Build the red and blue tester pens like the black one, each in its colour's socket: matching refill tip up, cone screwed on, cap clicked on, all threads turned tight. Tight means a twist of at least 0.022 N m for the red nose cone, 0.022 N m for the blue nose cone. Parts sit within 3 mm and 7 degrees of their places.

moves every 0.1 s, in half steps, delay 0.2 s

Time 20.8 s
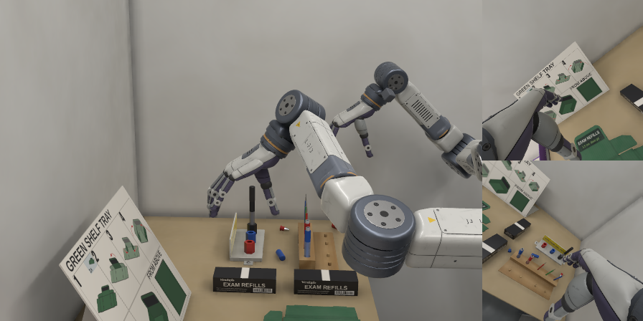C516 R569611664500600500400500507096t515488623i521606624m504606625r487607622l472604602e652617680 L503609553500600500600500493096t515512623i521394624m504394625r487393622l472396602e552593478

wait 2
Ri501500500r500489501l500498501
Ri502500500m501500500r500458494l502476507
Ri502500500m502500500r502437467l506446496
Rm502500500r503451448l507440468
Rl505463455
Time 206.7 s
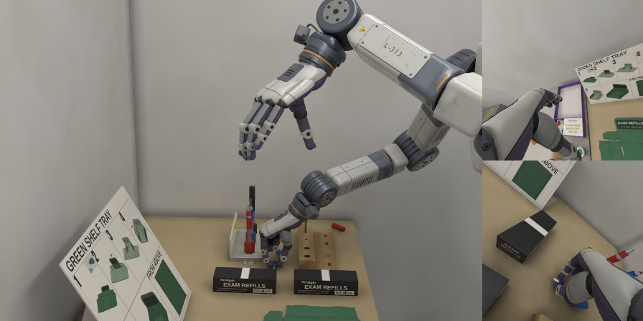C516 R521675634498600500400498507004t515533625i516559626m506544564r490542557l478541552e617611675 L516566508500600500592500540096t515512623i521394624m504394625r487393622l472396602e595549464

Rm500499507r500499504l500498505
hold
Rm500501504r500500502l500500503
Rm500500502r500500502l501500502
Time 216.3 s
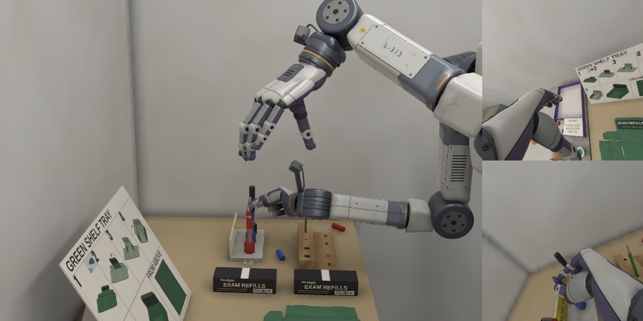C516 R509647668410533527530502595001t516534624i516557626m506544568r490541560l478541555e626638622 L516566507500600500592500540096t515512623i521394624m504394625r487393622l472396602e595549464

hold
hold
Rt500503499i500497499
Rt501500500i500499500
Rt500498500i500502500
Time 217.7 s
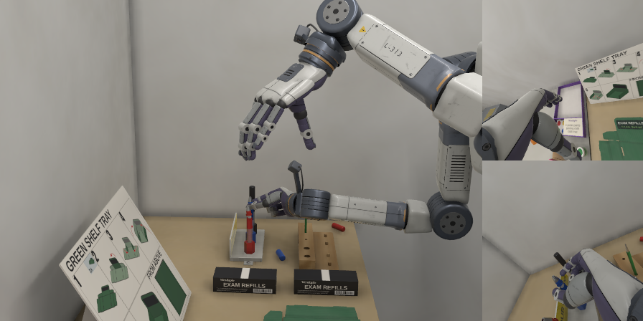C516 R509647668410533529531502595015t515526625i515568626m506544572r490541564l479539559e625638622 L516566508500600500592500540096t515512623i521394624m504394625r487393622l472396602e595549464

Rr500499501
Rm500500501
R500494500
R500484500501500496500e500500511
R500464500502498493500e499496526
R500448500500494487500e496496536
R499434503499490475500e487494541
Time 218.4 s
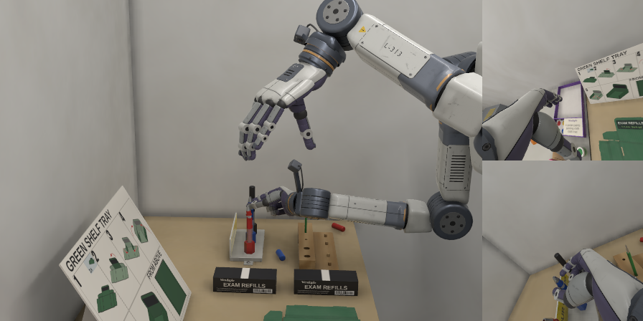C516 R509646668410534529531502595014t515526625i515568626m506543574r490540566l478539559e625638622 L516566508500600500592500540096t515512623i521394624m504394625r487393622l472396602e595549464

R499432503498484458500e471492549
R497444503500480447500e458486560
R494464502497476439500e448482563
R492478503499474437500e437478563
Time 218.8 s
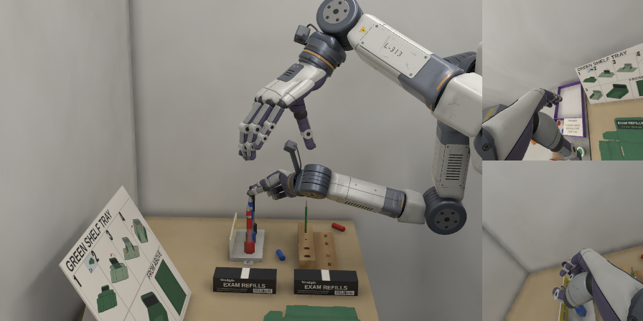C516 R509636668415547524525498597014t515526625i515568626m506543574r490540566l478539559e623637630 L516566508500600500592500540096t515512623i521394624m504394625r487393622l472396602e595549464

R491484503498474435500e432474558
R492492503500474434500e427470556
R491496503498474435500e425466550
R491502503498474435500e425464546
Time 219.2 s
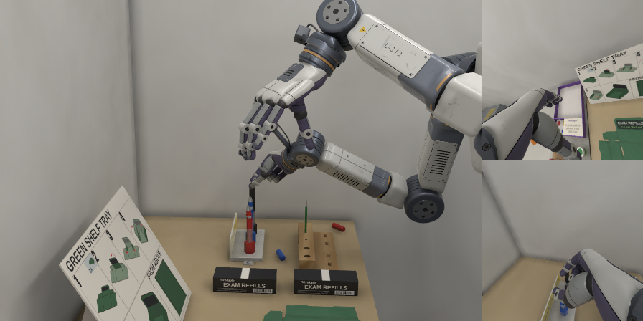C516 R509631668437577511508492599014t515526625i515568626m506543574r490540566l478539559e612633641 L516566508500600500592500540096t515512623i521394624m504394625r487393622l472396602e595549464

R491506503499476437500e426460541
R492508501499478443500
R492506501500480451500
R494504500498486465500
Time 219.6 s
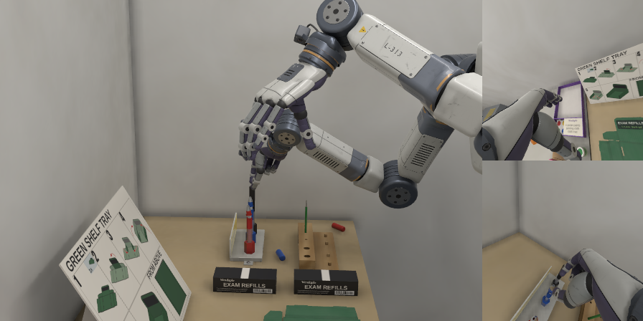C516 R508632668473596502488494599014t515526625i515568626m506543574r490540566l478539559e598626650 L516566508500600500592500540096t515512623i521394624m504394625r487393622l472396602e595549464

R496502501500492477500
R500502500500496487500
hold
hold
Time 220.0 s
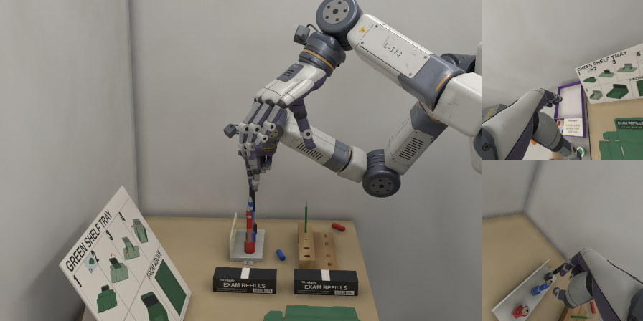C516 R508633668498600500477499597014t515526625i515568626m506543574r490540566l478539559e590621653 L516566508500600500592500540096t515512623i521394624m504394625r487393622l472396602e595549464

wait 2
Rt500496501i500505501m500500505
Rt500484502i501517502m499504521
Rt500471500i504528500m498525542
Rt500470498i506527498m499548544
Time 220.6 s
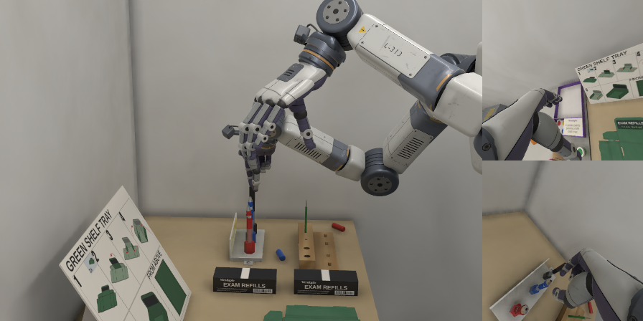C516 R508633668500600500476500597015t515526625i515569626m506543575r490540566l478539559e589621654 L516566508500600500592500540096t515512623i521394624m504394625r487393622l472396602e595549464

Rt500477497i506518498m501556527
Ri505510498m502534507
Ri503505499m501518500
hold
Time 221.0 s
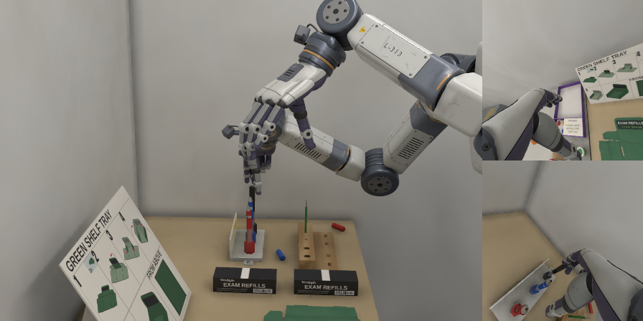C516 R508633668500600500476500597087t515493624i521601626m505588626r490540566l478539559e589621654 L516566508500600500592500540096t515512623i521394624m504394625r487393622l472396602e595549464

hold
hold
R500500500500494500500t500501500i500499500m500499499
R500500500500484500500t500504501i500495501m500496499
